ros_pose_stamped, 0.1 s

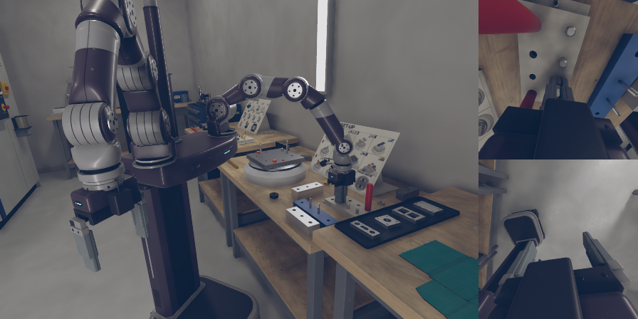R 270 -480 254, 0 0 -100, 0 -100 0, 94. L 521 298 40, 0 0 -100, -61 -79 0, 11. Base. Camera 685 -720 537, -50 81 -30, 86 50 -6
right_pose: {position: {x: 0.2695, y: -0.4796, z: 0.2544}, orientation: {x: -1.000, y: 0.000, z: 0.001, w: 0.001}}
right_gripper: {position: 0.0940}
left_pose: {position: {x: 0.5214, y: 0.2976, z: 0.0399}, orientation: {x: 0.947, y: -0.321, z: 0.000, w: 0.001}}
left_gripper: {position: 0.0106}
base: {forward: 0.0000, left: 0.0000, turn_left: 0.000}

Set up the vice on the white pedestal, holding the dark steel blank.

right_pose: {position: {x: 0.2694, y: -0.4796, z: 0.2544}, orientation: {x: -1.000, y: 0.000, z: 0.000, w: 0.001}}
left_pose: {position: {x: 0.5212, y: 0.2979, z: 0.0460}, orientation: {x: 0.947, y: -0.321, z: 0.000, w: 0.001}}
left_gripper: {position: 0.0000}
